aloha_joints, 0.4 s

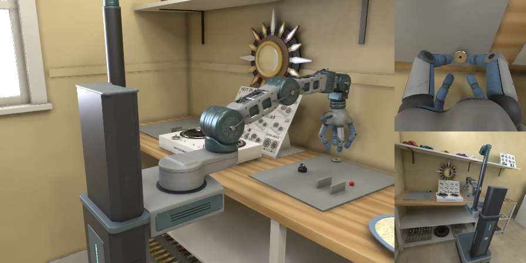R joints -2 8 63 33 0 79 -52, 788 -56 79, 11 -1 -99, 69 72 7, 52, tips 0 -36 158, 35 0 157, 0 36 157, -36 0 157. Torso joints 588. Base. Camera -485 -868 505, 56 79 -25, 82 -58 -2
[-0.036, 0.147, 1.091, 0.569, -0.003, 1.374, -0.913, 0.33, 0.000, -0.036, 0.158, 0.035, 0.000, 0.157, 0.000, 0.036, 0.157, -0.036, 0.000, 0.157, 0.588, 0.000, 0.000, 0.000]

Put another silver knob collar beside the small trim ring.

[-0.046, 0.166, 1.120, 0.634, -0.021, 1.288, -0.905, 0.32, 0.000, -0.036, 0.157, 0.036, 0.000, 0.157, 0.000, 0.036, 0.157, -0.036, 0.000, 0.157, 0.588, 0.000, 0.000, 0.000]
